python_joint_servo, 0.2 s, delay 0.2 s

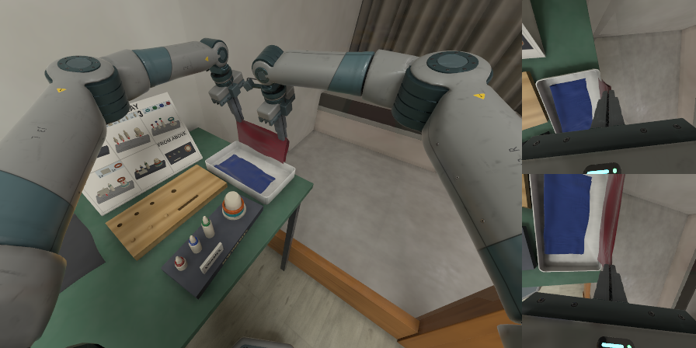R joints 104 4 -101 68 86 -88 6, 750 6 185, 29 -18 -94, 80 -50 34, 2. L joints 102 22 -104 54 -76 69 -92, 861 184 187, 30 -17 -94, 79 -50 34, 2. Torso joints 686. Base. Head 7 43. Camera 140 11 566, 72 9 -68, 12 -99 0
right.servo_j([1.808, 0.062, -1.757, 1.194, 1.504, -1.536, 0.111])
right.gripper.move(0.002)
left.servo_j([1.782, 0.385, -1.809, 0.939, -1.323, 1.207, -1.605])
left.gripper.move(0.002)
torso.move(0.686)
base.move(0.000, 0.000, 0.000)
head.move(0.118, 0.749)

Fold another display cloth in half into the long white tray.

right.servo_j([1.767, 0.065, -1.777, 1.213, 1.474, -1.503, 0.137])
right.gripper.move(0.003)
left.servo_j([1.743, 0.391, -1.816, 0.956, -1.345, 1.161, -1.594])
left.gripper.move(0.003)
torso.move(0.687)
